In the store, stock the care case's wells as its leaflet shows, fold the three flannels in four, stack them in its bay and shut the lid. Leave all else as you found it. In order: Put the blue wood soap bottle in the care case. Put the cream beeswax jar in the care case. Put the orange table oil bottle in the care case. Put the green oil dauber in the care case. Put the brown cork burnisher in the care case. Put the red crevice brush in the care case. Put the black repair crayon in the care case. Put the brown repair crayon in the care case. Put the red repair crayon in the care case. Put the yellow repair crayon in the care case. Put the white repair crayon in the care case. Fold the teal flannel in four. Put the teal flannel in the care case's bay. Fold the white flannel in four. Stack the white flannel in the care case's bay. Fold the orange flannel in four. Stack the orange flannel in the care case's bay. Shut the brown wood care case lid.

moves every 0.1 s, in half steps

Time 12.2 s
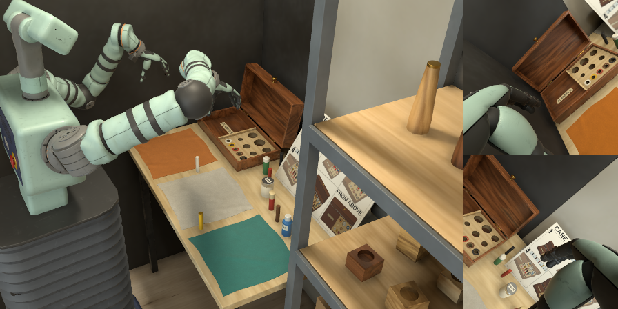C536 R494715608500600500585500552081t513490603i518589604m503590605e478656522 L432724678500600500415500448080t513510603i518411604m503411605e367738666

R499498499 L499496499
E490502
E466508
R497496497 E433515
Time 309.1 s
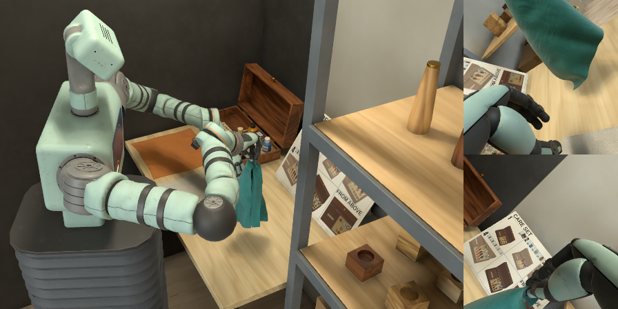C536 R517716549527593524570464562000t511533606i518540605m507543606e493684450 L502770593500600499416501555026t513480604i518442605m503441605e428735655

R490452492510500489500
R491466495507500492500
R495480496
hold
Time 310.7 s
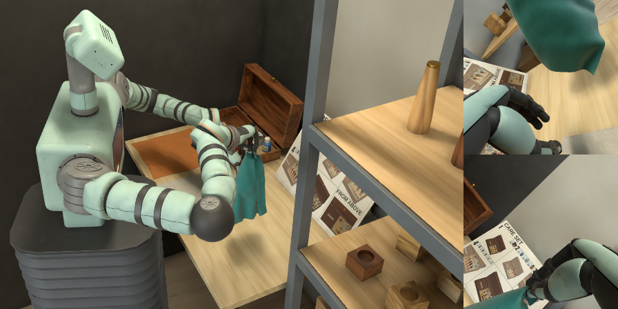C536 R516711549531591528568458560000t511533606i518540605m507543606e492682448 L502770593500600499416501555026t513480604i518442605m503441605e428735655

hold
hold
hold
hold
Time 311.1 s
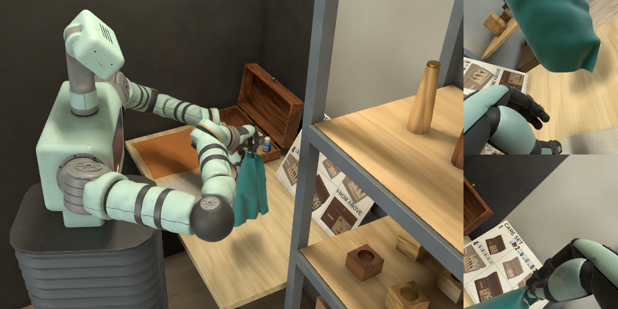C536 R516711549531591528568458560000t511533606i518540605m507543606e492682448 L502770593500600499416501555026t513480604i518442605m503441605e428735655

hold
hold
hold
hold
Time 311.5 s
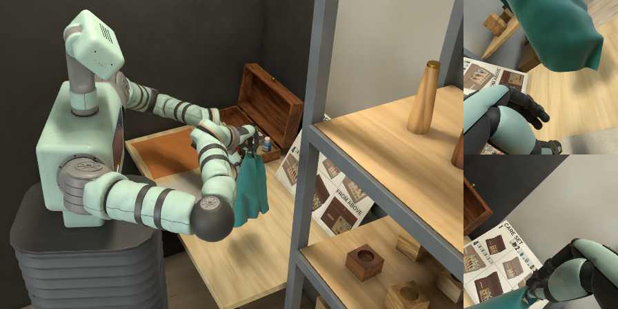C536 R516711549531591528568458560000t511533606i518540605m507543606e492682448 L502770593500600499416501555026t513480604i518442605m503441605e428735655

hold
hold
hold
hold
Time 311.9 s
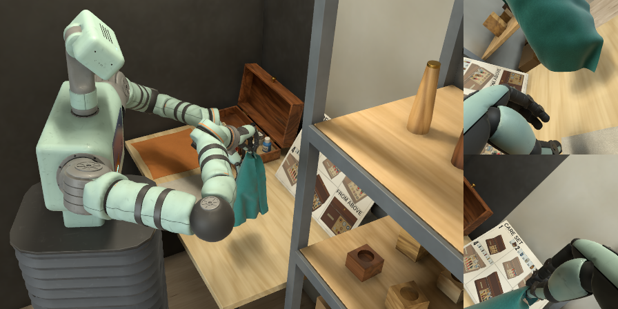C536 R516711549531591528568458560000t511533606i518540605m507543606e492682448 L502770593500600499416501555026t513480604i518442605m503441605e428735655

hold
hold
hold
hold
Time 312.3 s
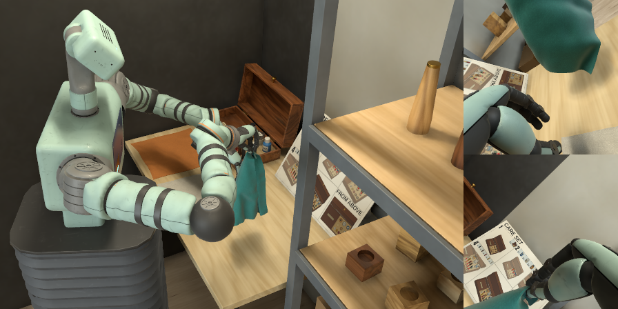C536 R516711549531591528568458560000t511533606i518540605m507543606e492682448 L502770593500600499416501555026t513480604i518442605m503441605e428735655

R492496506500496500500 L503496510498508499500
R485496514500490500500 L508492520497516497500
R480494521497486501500 L511488529496520494500
R477494524497484503500 L511488535494524494500
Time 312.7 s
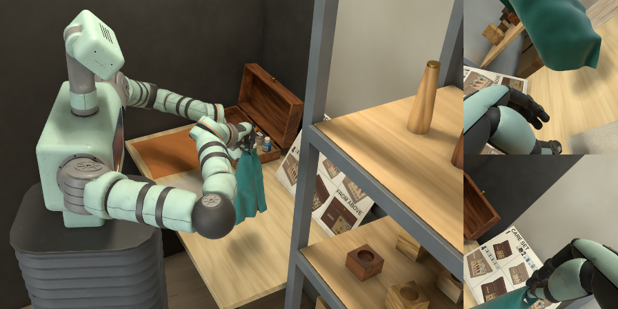C536 R513710552528592529563460566000t511533606i518540605m507543606e492682449 L504768598503600496424504565026t513480604i518442605m503441605e427731657

R475496525497482503500 L514486541492528493500
R472496526497482503500 L516486541492530491500
R470496526497482503500 L515486537492530491500
R471496524495482502500 L514486532490528492500
